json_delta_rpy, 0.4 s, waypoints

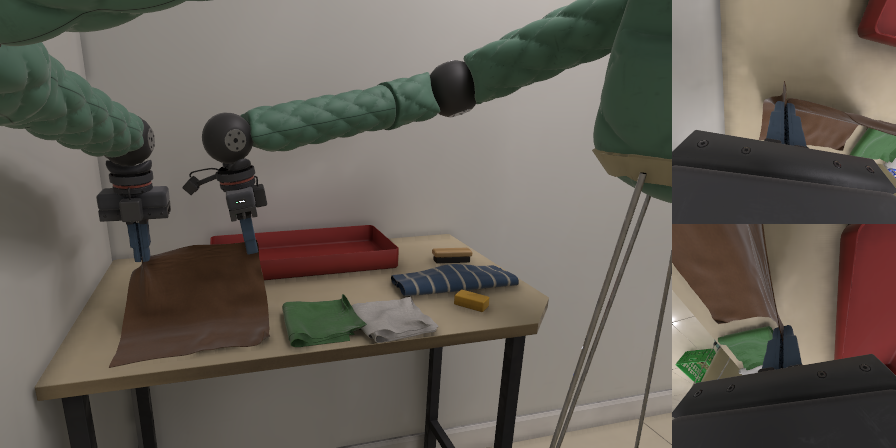R 699 270 127, -2 -15 -99, 88 -47 5, 2. L 790 444 127, 6 -3 -100, -47 -88 0, 3. Base. Camera -55 697 417, 73 -62 -28, -65 -76 0

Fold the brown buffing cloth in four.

{"right": {"position": {"x": -25.7, "y": 12.6, "z": -3.3}, "rotation": {"roll": -3.6, "pitch": -4.8, "yaw": 0.8}, "grip": 0.05}, "left": {"position": {"x": -27.5, "y": 13.7, "z": -3.8}, "rotation": {"roll": -3.6, "pitch": -6.5, "yaw": 0.5}, "grip": 0.05}, "base": {"forward": -0.2, "left": 0.0, "turn_left": 0.0}}
